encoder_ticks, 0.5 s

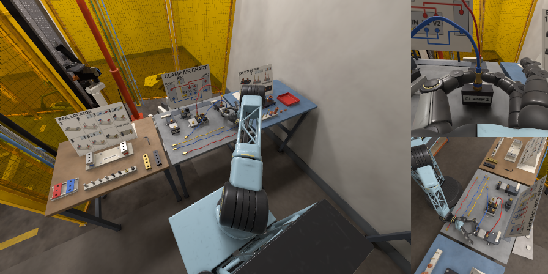R joints 42 76 -6 85 -41 -79 107, 816 -509 87, 100 -5 0, -5 -100 0, 10, tips 0 -20 158, 30 95 176, 0 13 161, -30 95 176. Torso joints 632. Camera 7 165 929, 56 -31 -77, -49 -87 0
2523,2908,1984,3016,1584,1151,3265,10,0,-20,158,30,95,176,0,13,161,-30,95,176,632

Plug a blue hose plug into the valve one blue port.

2530,2872,1981,3089,1587,1151,3263,33,0,-29,158,30,122,159,0,27,160,-30,122,159,632
